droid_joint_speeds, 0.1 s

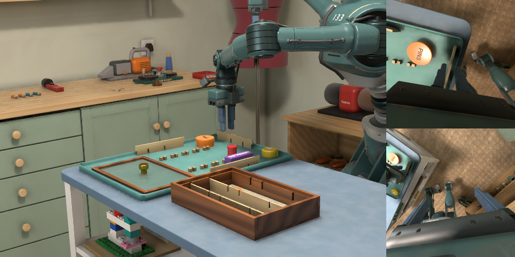R joints 138 53 -109 115 -56 97 -120, 356 -217 322, 0 0 -100, 0 -100 0, 110. L joints 93 18 -107 92 -87 74 24, 453 38 56, 0 0 -100, -76 -65 0, 22. Torso joints 400. Base. Camera 412 1850 495, 8 -97 -24, -100 -7 -3

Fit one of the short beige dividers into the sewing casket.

[0.00, 0.00, 0.00, -0.01, 0.01, 0.01, -0.01, 0.00, -0.03, -0.07, -0.20, -0.07, -0.01, -0.21, 0.00, 0.80, -0.004, 0.000, 0.000, 0.00]
